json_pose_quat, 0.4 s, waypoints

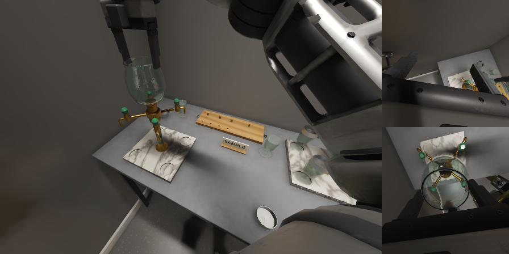R 526 -31 403, 0 0 -100, -70 -72 0, 92. L 473 234 546, 67 21 -71, 29 -96 0, 110. Base. Head -20 43. Camera 119 -28 510, 69 -25 -68, -35 -94 0
{"right": {"position": [0.526, -0.031, 0.403], "rotation": [0.001, -0.927, 0.376, 0.000], "gripper": 0.092}, "left": {"position": [0.473, 0.234, 0.546], "rotation": [0.058, -0.914, -0.137, -0.377], "gripper": 0.110}, "base": [0.000, 0.000, 0.000], "head": [-0.353, 0.749]}

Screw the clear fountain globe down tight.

{"right": {"position": [0.524, -0.031, 0.403], "rotation": [0.001, -0.683, 0.730, 0.000], "gripper": 0.088}, "left": {"position": [0.472, 0.234, 0.546]}}
